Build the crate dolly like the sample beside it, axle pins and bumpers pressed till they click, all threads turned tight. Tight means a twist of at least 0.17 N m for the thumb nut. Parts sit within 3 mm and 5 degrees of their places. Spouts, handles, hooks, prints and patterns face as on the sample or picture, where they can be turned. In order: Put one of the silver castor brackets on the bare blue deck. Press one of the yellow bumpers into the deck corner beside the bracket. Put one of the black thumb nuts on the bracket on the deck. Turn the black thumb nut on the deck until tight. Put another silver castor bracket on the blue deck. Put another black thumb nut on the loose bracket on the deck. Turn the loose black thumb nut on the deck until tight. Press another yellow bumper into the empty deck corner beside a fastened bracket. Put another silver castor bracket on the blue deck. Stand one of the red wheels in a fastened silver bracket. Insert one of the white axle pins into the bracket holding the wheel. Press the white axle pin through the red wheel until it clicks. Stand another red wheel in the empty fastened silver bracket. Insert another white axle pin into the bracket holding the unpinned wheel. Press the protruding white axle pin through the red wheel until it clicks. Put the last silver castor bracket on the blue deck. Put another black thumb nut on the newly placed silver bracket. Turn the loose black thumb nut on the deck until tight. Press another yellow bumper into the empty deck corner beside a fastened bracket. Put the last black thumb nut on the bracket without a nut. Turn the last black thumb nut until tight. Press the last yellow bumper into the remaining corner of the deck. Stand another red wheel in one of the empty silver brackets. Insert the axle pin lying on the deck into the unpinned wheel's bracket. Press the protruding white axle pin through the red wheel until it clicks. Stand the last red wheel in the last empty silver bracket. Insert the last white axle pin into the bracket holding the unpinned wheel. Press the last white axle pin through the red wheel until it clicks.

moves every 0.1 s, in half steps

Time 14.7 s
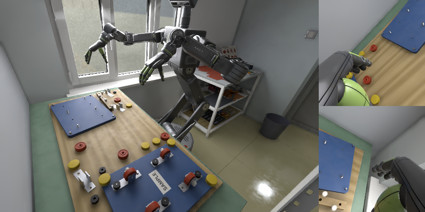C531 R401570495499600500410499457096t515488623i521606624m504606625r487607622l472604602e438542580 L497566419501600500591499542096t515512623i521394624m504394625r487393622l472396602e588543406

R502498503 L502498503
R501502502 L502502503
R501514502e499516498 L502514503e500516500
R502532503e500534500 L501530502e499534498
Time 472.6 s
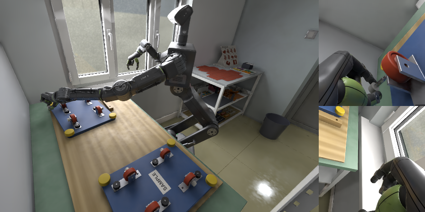C531 R450596559499600500402499478036t515512624i515581625m506544574r490540566l479539560e509587621 L346626432446584494565537434004t516466624i516440625m507455563r490457556l478458551e460582418

L487496513506506491500
L497498523506506494500e464452564
L505500516502502496500e485482526
hold
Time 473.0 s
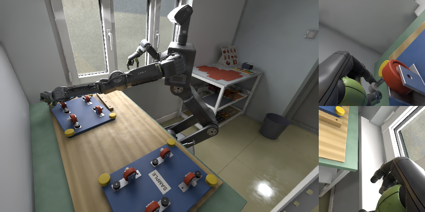C531 R450596559499600500402499478036t515512624i515581625m506544574r490540566l479539560e509587621 L344626436450587499565537433004t516466624i516440625m507455563r490457556l478458551e454574430

hold
hold
hold
hold
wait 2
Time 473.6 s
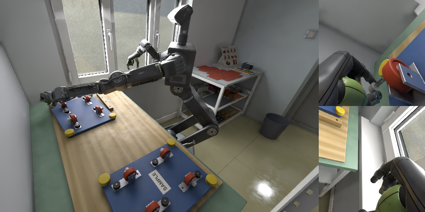C531 R450596559499600500402499478036t515512624i515581625m506544574r490540566l479539560e509587621 L344626435450587499565537433004t516466624i516440625m507455563r490457556l478458551e454574430

L507496493 B500500498
L509496485501498502500 B500500495
L511496477501496502500 B500500492
L514496470500496500500 B500500489
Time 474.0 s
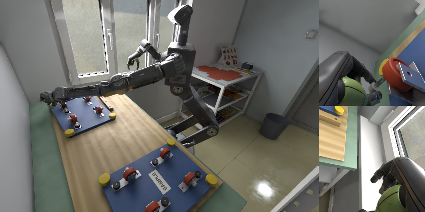C531 R451596559499600500402499479036t515512624i515581625m506544574r490540566l479539560e510587621 L344626435450587499565537434004t516466624i516440625m507455563r490457556l478458551e455578425

L518498463500494500500 B500500486
L519498458500494500500 B500500484
L521496450500494500500e523506453 B500500482
L520494445500492500500 B500500480
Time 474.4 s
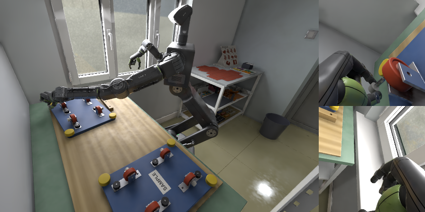C531 R454596564499600500401499484036t515512624i515581625m506544574r490540566l479539560e516587623 L344626435450587499565537433004t516466624i516440625m507455563r490457556l478458551e457581420

L524496443500492500500 B500500479
L526498442501492502500 B500500478
L523496439501490502500 B500500477
L523496439500490500500 B500500477
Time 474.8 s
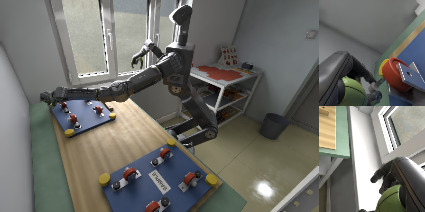C531 R458596569499600500401499490036t515512624i515581625m506544574r490540566l479539560e524587624 L345626435450586499565537433004t516466624i516440625m507455563r490457556l478458551e457583415

L523496441500492500500 B500500478
L522498444500492500500 B500500479
L521496447500492500500 B500500480
L519496451500492500500 B500500482
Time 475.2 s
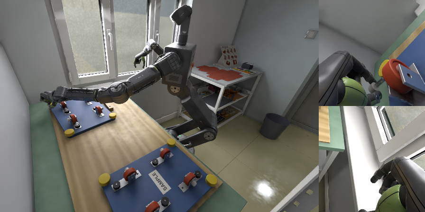C531 R462596575499600500400499496036t515512624i515581625m506544574r490540566l479539560e532587625 L344626435450587499565537433004t516466624i516440625m507455563r490457556l478458551e457583412

L518496456500494500500 B500500484
L516498465500496500500 B500500486
L513498471500496500500 B500500488
L510496478500496500500e508492483 B500500491
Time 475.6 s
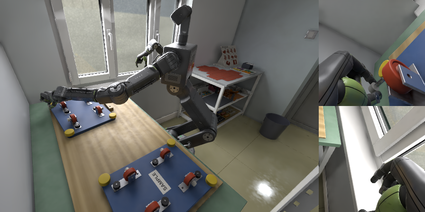C531 R466596579499600500400499501036t515512624i515581625m506544574r490540566l479539560e538587626 L344626436450587500565537433004t516466624i516440625m507455563r490457556l478458551e456583410

L508496486 B500500494
L504496495
hold
hold
hold
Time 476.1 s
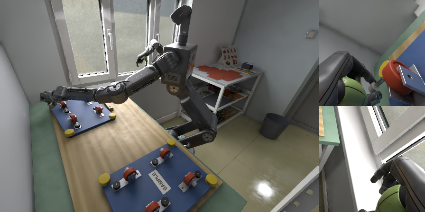C531 R467596580499600500400499503036t515512624i515581625m506544574r490540566l479539560e539587626 L344626436450587500565537433004t516466624i516440625m507455563r490457556l478458551e456582410

L499496506499502494500
L496496512500504488500
L496496521501506486500
L503496524499506487500
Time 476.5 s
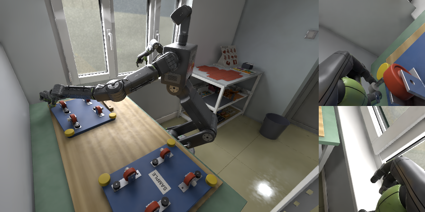C531 R467596580499600500400499502036t515512624i515581625m506544574r490540566l479539560e539587626 L343627438457590501565532431004t516466624i516440625m507455563r490457556l478458551e453581414

L513494525499502491500
L524496523500500496500
L523496514
L519498507
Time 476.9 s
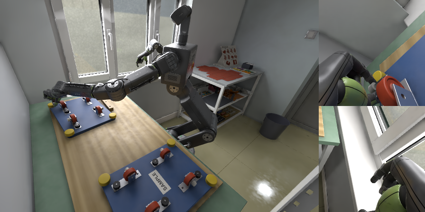C531 R467596580499600500400499502036t515512624i515581625m506544574r490540566l479539560e539587626 L347626442461592501566529430004t516466624i516440625m507455563r490457556l478458551e454580412

L513498502
L510498496
L509496492
L509496492
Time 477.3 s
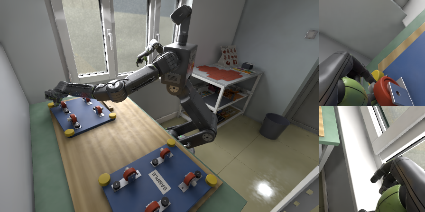C531 R467596580499600500400499502036t515512624i515581625m506544574r490540566l479539560e539587626 L349627442461592501566529431004t516466624i516440625m507455563r490457556l478458551e455579409

L510496494
L509496495
L507496496
L507496496
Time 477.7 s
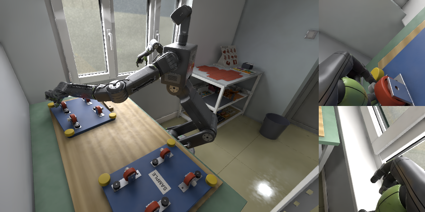C531 R467596580499600500400499502036t515512624i515581625m506544574r490540566l479539560e539587626 L350626440461592501566529431004t516466624i516440625m507455563r490457556l478458551e457579407

hold
L504498500
L501498502
L496496500
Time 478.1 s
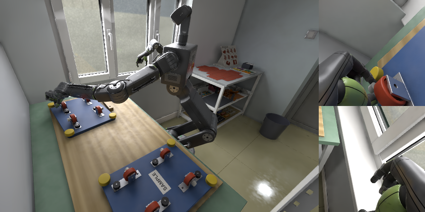C531 R467596580499600500400499502036t515512624i515581625m506544574r490540566l479539560e539587626 L351627440461592501566529431004t516466624i516440625m507455563r490457556l478458551e457579407

L488496496
L482496490
L480496479497500499500
L482496474495500496500
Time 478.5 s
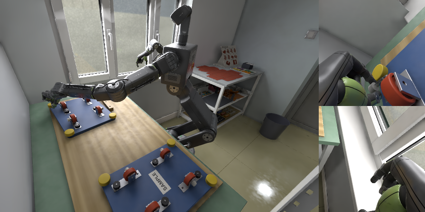C531 R467596580499600500400499502036t515512624i515581625m506544574r490540566l479539560e539587626 L347626437461592501566528430004t516466624i516440625m507455563r490457556l478458551e454580411

L490496473489498490500
L503494477483498484500
L511492479480498482500
L515494482479498480500
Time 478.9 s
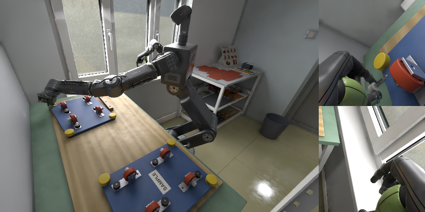C531 R467596580499600500400499502036t515512624i515581625m506544574r490540566l479539560e539587626 L346626432471595490569514429004t516466624i516440625m507455563r490457556l478458551e450575415

L512494485482498483500t500489497i502511496
L511494491487498487500
L507496496493498493500
hold
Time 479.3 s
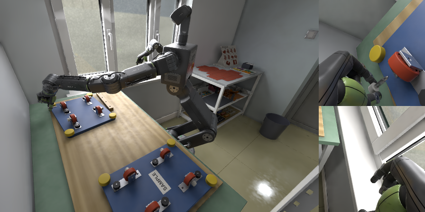C531 R467596580499600500400499502036t515512624i515581625m506544574r490540566l479539560e539587626 L349626429481596480570500429004t515466624i516441625m507455563r490457556l478458551e448572417

hold
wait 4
L501496502
hold
hold
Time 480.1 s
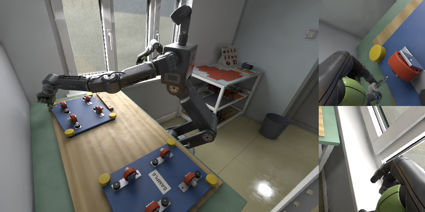C531 R467596580499600500400499502036t515512624i515581625m506544574r490540566l479539560e539587626 L348626429481596480571500429004t515466624i516441625m507455563r490457556l478458551e447572418

hold
L508498505500498500500
L510500508498496501500
L512500509498494501500
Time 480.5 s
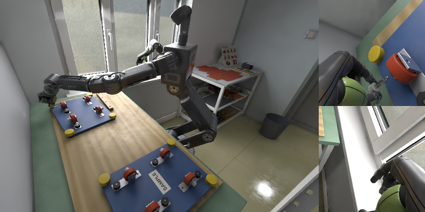C531 R467596580499600500400499502036t515512624i515581625m506544574r490540566l479539560e539587626 L349626430481596479572499431004t515466624i516441625m507455563r490457556l478458551e448572416

L513500511
L512498509500498500500
L510498508t502488497i501510497
L511498510
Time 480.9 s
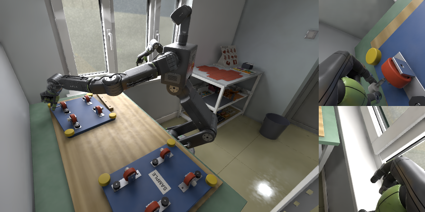C531 R467596580499600500400499502036t515512624i515581625m506544574r490540566l479539560e539587626 L351627432481596479573499432004t515466624i516440625m507455563r490457556l478458551e450573413

L511498510
L510496508
L510496508e502492492
L509496506
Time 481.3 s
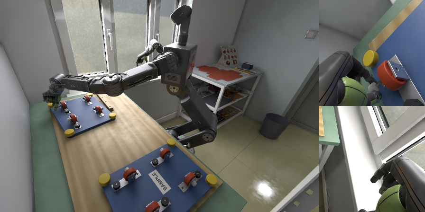C531 R467596580499600500400499502036t515512624i515581625m506544574r490540566l479539560e539587626 L353627433481596479573499432004t515466624i516440625m507455563r490457556l478458551e451572411

L506494506
hold
hold
L505498504t503485495i503515495m500501501
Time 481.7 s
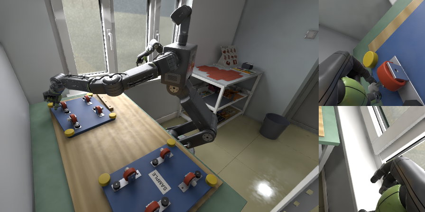C531 R467596580499600500400499502036t515512624i515581625m506544574r490540566l479539560e539587626 L354627434481596479573499432004t515466624i516440625m507455563r490457556l478458551e452572410

L509496506t504472487i505527487m500501502r500500501l500501501
L510496508t507459477i509539477
L511496510i508539475m499500500r499500500
L513496513i508540475l500499500
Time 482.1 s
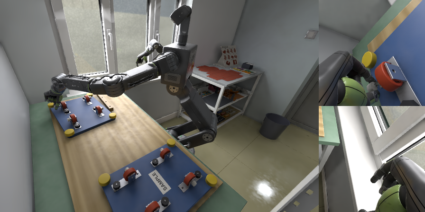C531 R467596580499600500400499502036t515512624i515581625m506544574r490540566l479539560e539587626 L355627434481596479573499432000t513463623i516440625m506456564r490457557l478459552e453572409

L514496515m500499499
L514494515r500500499l501499499
L510492513
hold
